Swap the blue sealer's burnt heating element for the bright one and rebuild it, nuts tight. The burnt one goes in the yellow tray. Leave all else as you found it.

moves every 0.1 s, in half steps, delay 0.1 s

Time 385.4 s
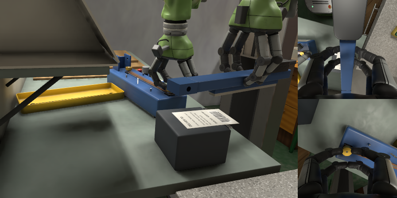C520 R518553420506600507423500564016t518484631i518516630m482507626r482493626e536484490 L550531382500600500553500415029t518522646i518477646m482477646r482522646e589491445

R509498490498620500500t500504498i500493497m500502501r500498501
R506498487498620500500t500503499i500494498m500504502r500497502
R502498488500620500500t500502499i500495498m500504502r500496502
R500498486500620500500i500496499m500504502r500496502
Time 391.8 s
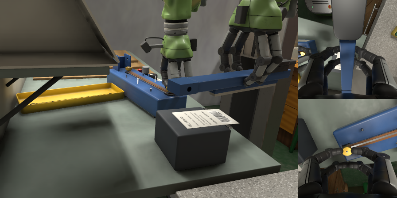C520 R520553417509600502487499599016t518484630i518516631m482507626r482494627e536487491 L550531382500600500553500415029t519522646i518477646m482477646r482522646e589491445

R496498487500620500500
R494498487500620500500
R490498489498620500500
R487498492498620500500
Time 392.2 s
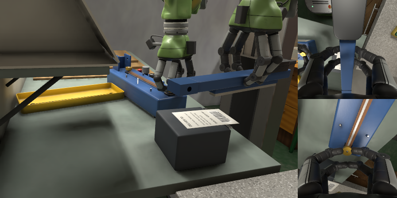C520 R519553414507600495567499574016t518484630i518516631m482507626r482494627e536489492 L550531382500600500553500415029t519522646i518477646m482477646r482522646e589491445

R485498494500620500500
R484498499500620500500
R482498503500622502500
R483498507500620502500
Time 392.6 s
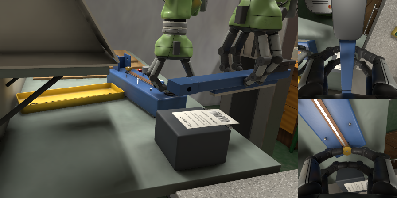C520 R515553412499600492599500486016t518484630i518516631m482507626r482494627e537492492 L550531382500600500553500415029t519522646i518477646m482477646r482522646e589491445

R484498511500620500500
R486498512500620500500
R488498516500622500500
R491498520500622502500
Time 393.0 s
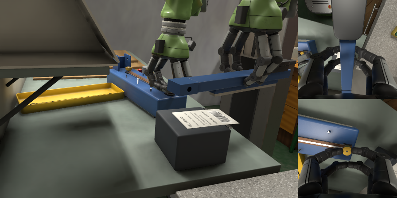C520 R512553414494600495562500422016t518484631i518516631m482507626r482494627e537492492 L550531382500600500553500415029t519522646i518477646m482477646r482522646e589491445

R495498519500620502500
R497498521500620500500
R502496522500620500500
R506498521500620500500
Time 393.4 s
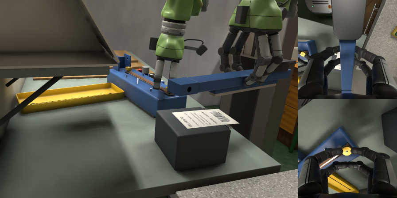C520 R511553417492600501481500402016t518483631i518515631m482507626r482494627e537491492 L550531382500600500553500415029t519522646i518477646m482477646r482522646e589491445

R507498517500598500500t500504498i500493497m500498499r500502499
R504498512500560500500t500501500i500499500m500499500r500501500
R501498508500526500500t500499500i500501500m500501500r500499500
Rt500499500i500502500m500502500r500498500
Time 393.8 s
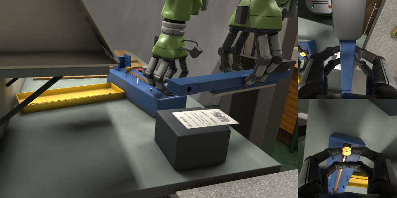C520 R512553420494600506430500428018t518482631i518516631m482507627r482494627e537491491 L550531382500600500553500415029t519522646i518477646m482477646r482522646e589491445

R501498506t500498499i500502500m500503500r500497500
Rt500498499i500503500m500503500r500497500
Rt500494500i500506500m500510502r500489502
Rt500496500i500504500m500510503r500489503
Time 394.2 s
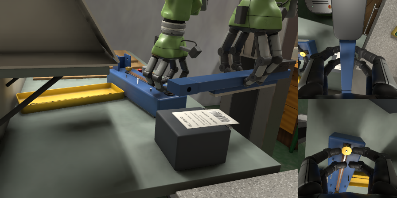C520 R512553420494600506429500429023t518480631i518518631m482510627r482491627e537491491 L550531382500600500553500415029t519522646i518477646m482477646r482522646e589491445

Rt500499500m500509503r500490503
Rr500494502
R501496504t500502500i500499499r500498501
R499480506500498500500t500502500m500501501
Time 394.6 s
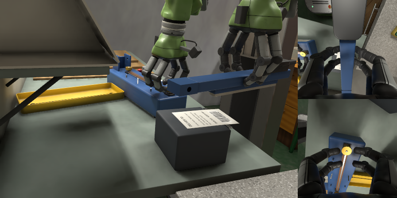C520 R512553420494600506429500429028t518477631i518522631m482520630r482480630e537491491 L550531382500600500553500415029t519522646i518477646m482477646r482522646e589491445

R496460511500496500500
R483454531500484500500
R466460554500470500500r500499500
R446468582500456498500
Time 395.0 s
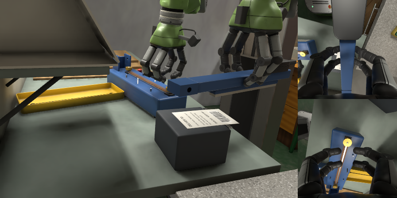C520 R510546423493600505435500424026t518479631i518521630m482521631r482480630e536492493 L550531382500600500553500415029t519522646i518477646m482477646r482522646e589491445

R433472600500444498500
R425476612502436498500 Lt499467483i501546472m501545473r501454472
R423478612502434498500 Li501546472m501545473r501454472
R423480610504434497500 Li501546472m501546473r501454472
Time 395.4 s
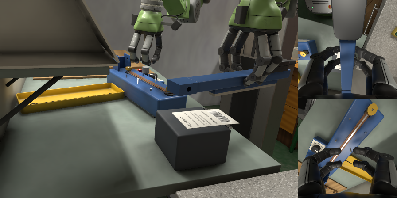C520 R496540443493600501470499405026t518479631i518521630m482521631r482479630e532502507 L550531382500600500553500415029t519522646i518477646m482477646r482522646e589491445

R423482610504434499500 Li501546472m501546472r501454472
R421486610504434499500 Li501546472m501546472r501454472
R421492612504434497500
R421498614504434497500 Li501546472m501546473r501454472
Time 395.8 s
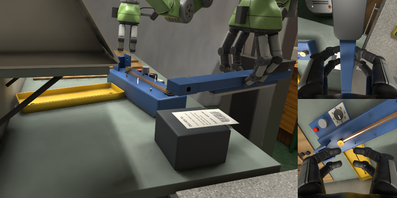C520 R480537465494600498517499401026t518479631i518521630m482521631r482479630e527504521 L550531382500600500553500415029t518522646i518477646m482477646r482522646e589491445

R421500612502434498500 Li501546472m501546473r501454472
R421502612502434500500 Li501546472m501546473r501454472
R421504612504434499500 Li501546472m501546472r501454472
R423512610504436499500
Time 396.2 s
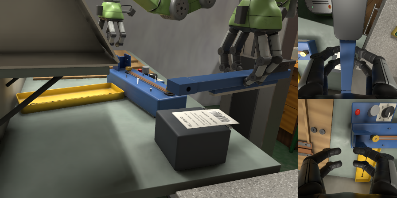C520 R463537487497600497560499420026t518479631i518521630m482521631r482479630e523502533 L550531382500600500553500415029t518522646i518477646m482477646r482522646e589491445

R424518608504436499500
R424526608502436500500
R424528608502436502500
R425530610502436502500
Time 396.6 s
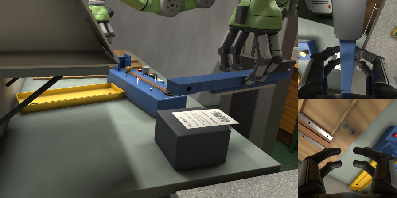C520 R447542509500600497589499455026t518479631i518521630m482521631r482479630e516499541 L550531382500600500553500415029t518522646i518477646m482477646r482522646e589491445

R424528608502436502500
R426528605502436502500
R426528605502438502500
R433526596503444504500
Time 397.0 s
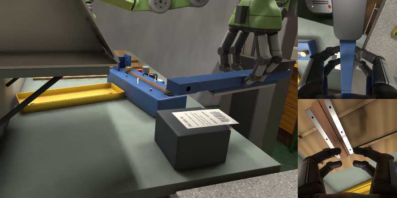C520 R432548531501600498600499500026t518479631i518521630m482521631r482479630e507497549 L550531382500600500553500415029t518522646i518477646m482477646r482522646e589491445

R442522582503450504500
R461514559503464504500
R478506536503478504500
R490502516
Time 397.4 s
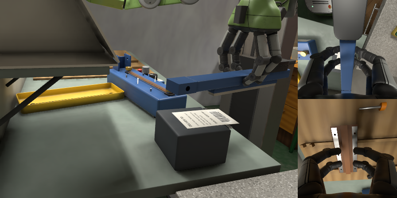C520 R420552547501600500595499532026t518479631i518521630m482521631r482479630e497492555 L550531382500600500553500415029t518522646i518477646m482477646r482522646e589491445

R499500504500496502500
R502500502
R502498502
hold
hold
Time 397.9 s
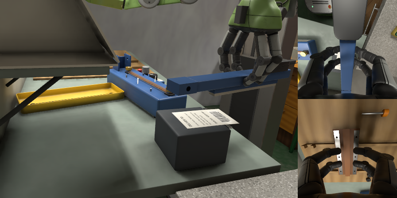C520 R420552547500600500594500533026t518479631i518521630m482521631r482479630e497492555 L550531382500600500553500415029t518522646i518477646m482477646r482522646e589491445

hold
hold
R502500500
R504500497
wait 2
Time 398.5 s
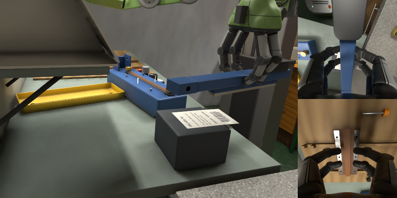C520 R420553547500600500594500533026t518479631i518521630m482521631r482479630e497493555 L550531382500600500553500415029t518522646i518477646m482477646r482522646e589491445

hold
R507508491
R510518476
R516530463
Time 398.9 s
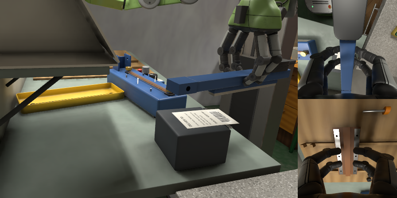C520 R420554545500600500594500533026t518479631i518521630m482521631r482479630e497493555 L550531382500600500553500415029t518522646i518477646m482477646r482522646e589491445

R518536459
R515538469
R509532482
R503524495
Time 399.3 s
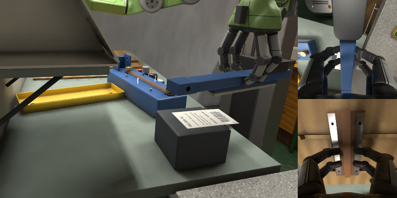C520 R423561538500600500594500533026t518479631i518521630m482521631r482479630e499497551 L550531382500600500553500415029t518522646i518477646m482477646r482522646e589491445

R502518500t500503500i500498500m500497500r500503500
R502510502t500505500i500495500m500495500r500505500
R502504502m500495500
Rt500503500i500495500m500495500r500505500
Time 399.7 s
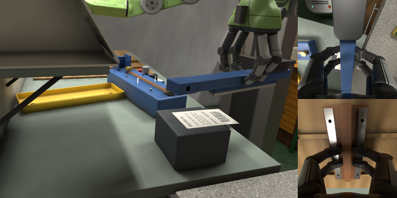C520 R423565538500600500594500533020t518483631i518518630m482518631r482482630e499498551 L550531382500600500553500415029t518522646i518477646m482477646r482522646e589491445

Rt500498500i500495500m500495500r500505500
Ri500499500m500499500r500501500
Rt500502498i500495497m500495497r500505497
hold
Ri500496498m500495497
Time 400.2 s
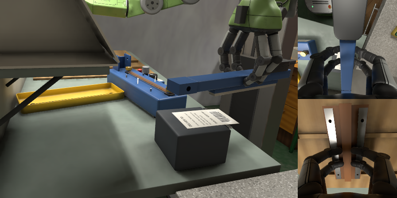C520 R423565538500600500594500533016t518483630i518515630m482515630r482483630e499498551 L550531382500600500553500415029t518522646i518477646m482477646r482522646e589491445

hold
R502494502i500495498m500494497r500506497
R502486502t500503499i500494497r500507497
R500472502m500493496r500508496
R500460502t500504498i500493496m500492496r500509496
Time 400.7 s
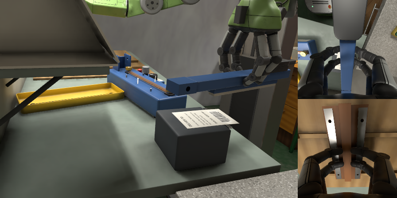C520 R423564538500600500594500533016t518483630i518515630m482515630r482484630e499498551 L550531382500600500553500415029t518522646i518477646m482477646r482522646e589491445

R502460502t500505497i500492495m500491495
R504466501i500491495m500490495r500510495
R504480501t500506497r500511494
R502492502t500506496i500490494m500489494r500512493
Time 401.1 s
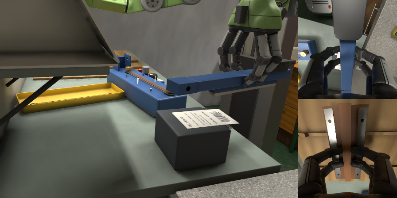C520 R423556538500600500594500533015t518483630i518515630m482515630r482484631e500496551 L550531382500600500553500415029t518522646i518477646m482477646r482522646e589491445

Rt500507496i500489494m500488494r500513493
Ri500488493m500487493
Rt500508495i500487493r500514492
Ri500487492m500486492r500515491
R504494499
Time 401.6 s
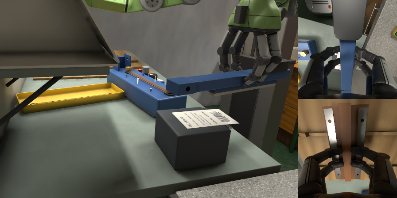C520 R423556538500600500594500533015t518483630i518515630m482515630r482484630e499496551 L550531382500600500553500415029t518522646i518477646m482477646r482522646e589491445

R514486486t501510494i500485491m500484491r500517490
R525474468500498500500
R540458445500496500500t500511494i500484490m500483490r500518489
R549446429500494500500
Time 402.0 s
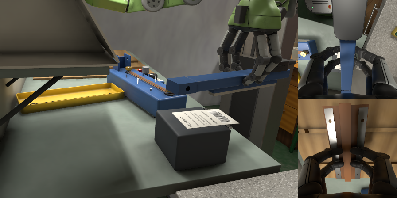C520 R425554534500600500594500534015t519483630i518515630m482515630r482484630e501496550 L550531382500600500553500415029t518522646i518477646m482477646r482522646e589491445

R556442420
R559440415500496498500
R559446413500494498500
R560458411500494498500
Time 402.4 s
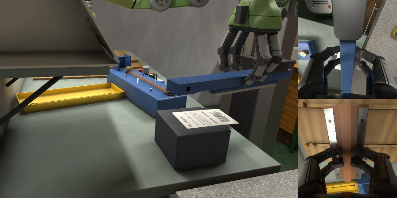C520 R436543518499600500593501537015t518483630i518515630m482515630r482484630e508494544 L550531382500600500553500415029t518522646i518477646m482477646r482522646e589491445

R564476408500494498500
R566486406500494498500
R567494404500494498500
R565496404
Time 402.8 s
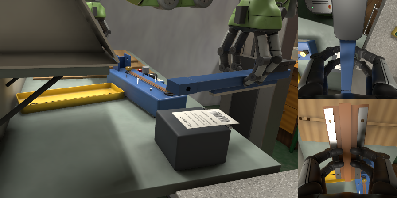C520 R448537499500600500591500541015t518483630i518515630m482515630r482484630e514493537 L550531382500600500553500415029t518522646i518477646m482477646r482522646e589491445

R567498404498494500500
R566498406498494500500
R566498406498494498500
R566496406498494498500
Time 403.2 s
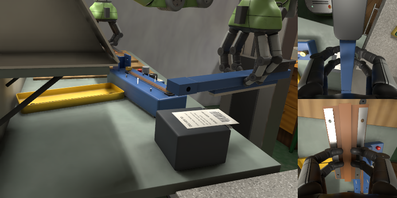C520 R462537479500600501590500544015t518483630i518515630m482515630r482484630e519493528 L550531382500600500553500415029t518522646i518477646m482477646r482522646e589491445

R566496406498494500500
R566498406498494500500
R568498406498494500500
R564496408498494500500
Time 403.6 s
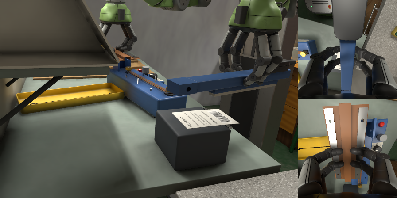C520 R477537456500600500588500548015t518483630i518515630m482515630r482484630e523492515 L550531382500600500553500415029t518522646i518477646m482477646r482522646e589491445

R561496415498494498500
R551496429
R535500452498498500500
R518500475498498500500
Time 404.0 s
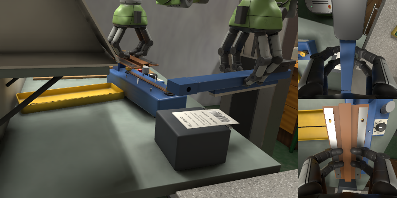C520 R489537438501600501586499551015t518483630i518515630m482515630r482484630e525488504 L550531382500600500553500415029t518522646i518477646m482477646r482522646e589491445

R507500493
R502498502
hold
hold
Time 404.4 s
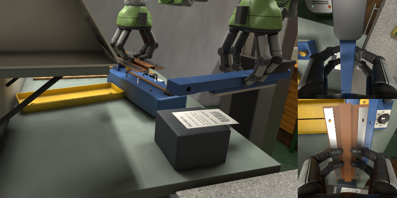C520 R490538436501600500585499552015t518483630i518515630m482515630r482484630e526488503 L550531382500600500553500415029t518522646i518477646m482477646r482522646e589491445

hold
Rt501511492
hold
R501496506
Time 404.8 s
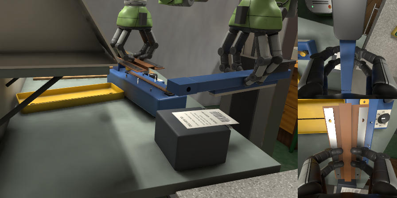C520 R490538436501600500585499552015t519484630i518515630m482515630r482484630e526488503 L550531382500600500553500415029t518522646i518477646m482477646r482522646e589491445

R499496508
hold
hold
hold
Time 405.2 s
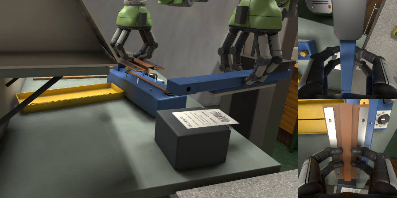C520 R490538436501600500585500552016t520484630i518515630m482515630r482484630e526488504 L550531382500600500553500415029t518522646i518477646m482477646r482522646e589491445

hold
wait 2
R521506515
R541516526500498502500e527524526 Le497500496
R552530532e533536531
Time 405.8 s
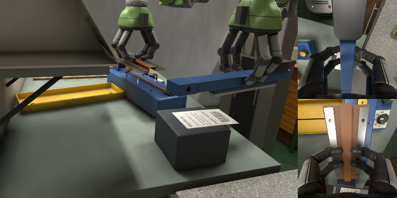C520 R493540438500600500585500552016t520484630i518515630m482515630r482484630e528491507 L550531382500600500553500415029t518522646i518477646m482477646r482522646e589491445

R547534529498498500500e529536528
R532536521500498500500e517530517
R514528510e507516505
R503518504e500506500
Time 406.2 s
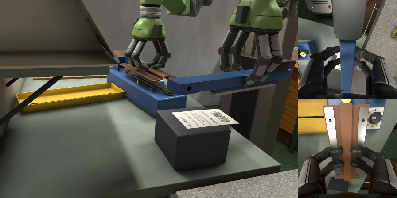C520 R500546442499600500585501553016t520484630i518515630m482515630r482484630e533497511 L550531382500600500553500415029t518522646i518477646m482477646r482522646e589491445

hold
hold
hold
hold
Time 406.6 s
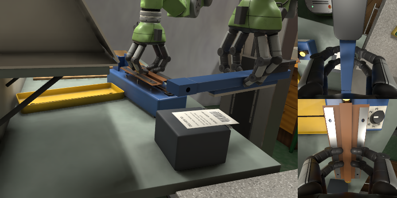C520 R500548442500600500585500553016t520484630i518515630m482515630r482484630e533498511 L550531382500600500553500415029t518522646i518477646m482477646r482522646e589492445

hold
R501498504
R501502504
R501506504
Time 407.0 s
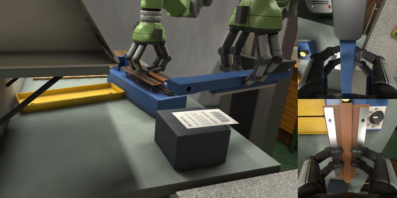C520 R500548442499600500585500553016t520484630i518515630m482515630r482484630e533498511 L550531382500600500553500415029t518522646i518477646m482477646r482522646e589492445

R501508504
R501508504
R501508504
R501508504t499511493i501483489m501483490r501518489
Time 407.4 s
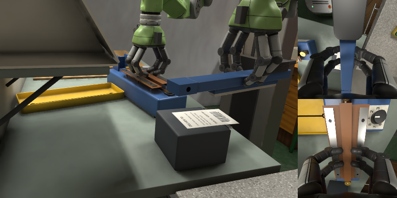C520 R500551442500600500585500553016t520484630i518515630m482515630r482484630e533499512 L550531382500600500553500415029t518522646i518477646m482477646r482522646e589492445

R501508504
R501508504
R501508504
R501510504
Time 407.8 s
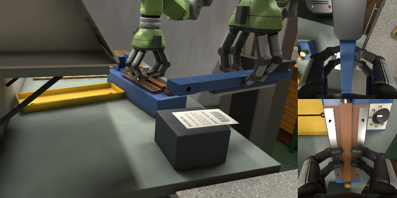C520 R500553442500600500585500553015t519484630i518515630m482515630r482484630e533500512 L550531382500600500553500415029t518522646i518477646m482477646r482522646e589492445

Ri501483489m501483490r501518489
Ri501483489m501483490r501518489
Ri501483489m501483490r501518489
Ri501483489m501483490r501518489
R501498504t500508495i501487492m501487493r501514492
Rt500503498i500495498m500495498r500505498
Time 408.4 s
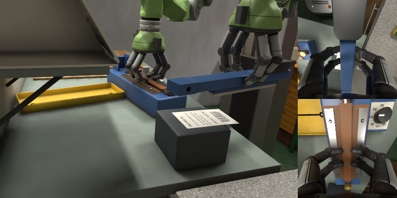C520 R500554442500600500585500553015t519484630i518515630m482515630r482484630e533500512 L550531382500600500553500415029t518522646i518477646m482477646r482522646e589492445

Rt500499500i500501500m500501500r500499500
Rt500498500
Rt500497500i500503500m500503500r500498500
Rt500497500i500504500m500504500r500497500
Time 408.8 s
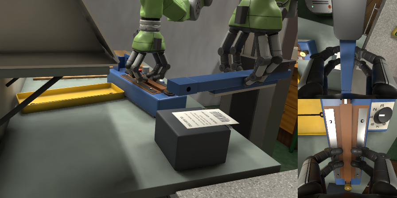C520 R500554442499600500585501553017t519482630i518516630m482515630r482483630e533500512 L550531382500600500553500415029t518522646i518477646m482477646r482522646e589492445

Ri500504500m500504500r500497500
Rm500503500
Rt500499501
hold
hold
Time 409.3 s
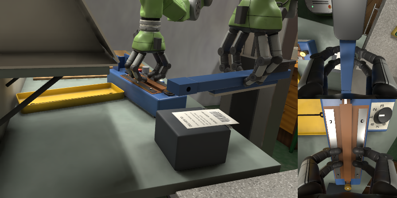C520 R500554442500600500585500553025t519479631i518520630m482520630r482480631e533500512 L550531382500600500553500415029t518522646i518477646m482477646r482522646e589492445

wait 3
R499476506t499499500i500502500m500502500r500498500
R496454513498500498500
R481442535498504498500t500499500
R468446562497506496500
